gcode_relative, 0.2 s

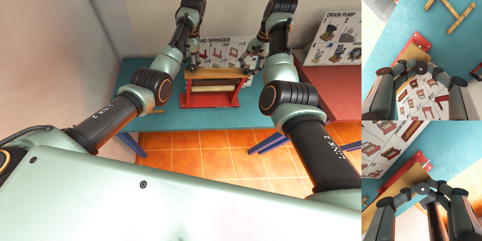R 692 -204 259, 0 0 -100, -42 -91 0, 20, tips 0 -19 146, 12 19 145, -12 17 146. L 666 76 259, 0 1 -100, 65 76 0, 20, tips 0 19 145, 12 -18 146, -12 -17 146. Base. Camera 121 12 692, 47 9 -88, 19 -98 0

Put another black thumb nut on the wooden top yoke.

T1 G91 G1 X0.5 Y0.3 Z-0.1 A0.2 B0.1 C-24.1 S4.8
T2 G91 G1 X0.3 Y0.4 Z-0.1 A-0.1 B0.0 C-24.2 S5.3
